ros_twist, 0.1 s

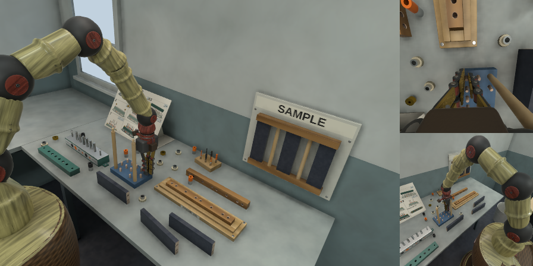R 592 -86 49, 0 0 -100, -98 20 0, 9. Base. Camera -219 -688 812, 80 35 -48, 44 -89 9

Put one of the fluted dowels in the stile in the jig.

twist: {linear: {x: -0.001, y: 0.000, z: 0.092}, angular: {x: 0.00, y: 0.00, z: 0.00}}
gripper: {position: 0.006}
cmd_vel: {linear: {x: 0.000, y: 0.000}, angular: {z: 0.00}}
